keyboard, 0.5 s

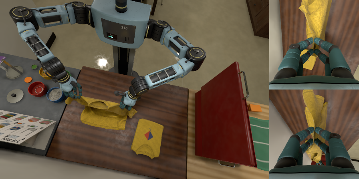R -265 736 254, 20 94 -27, 31 20 93, 0, tips 19 -7 132, 19 9 132, -19 7 132, -19 -8 133. L 14 736 199, -29 94 -17, 7 19 98, 0, tips 19 7 131, 19 -8 133, -19 -7 133, -19 7 133. Base. Camera 1783, 9 92 38, 99 -10 0

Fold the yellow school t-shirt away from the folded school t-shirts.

R> a7 r75 s33 k6 e2 j1 L> a6 r75 s32 k6 q2 j1
